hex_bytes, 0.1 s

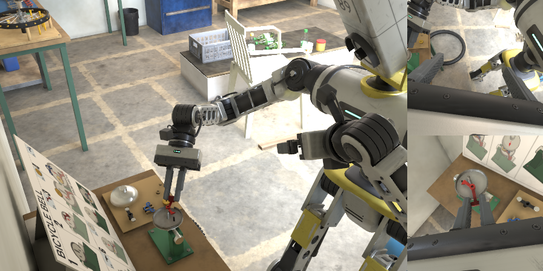R -87 664 726, -16 64 -75, -98 0 21, 16. L 204 452 638, -15 60 79, 98 0 18, 110. Camera 1621, -1 56 83, 100 1 0

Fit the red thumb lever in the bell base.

800800800800800800E5E800800800800800800000
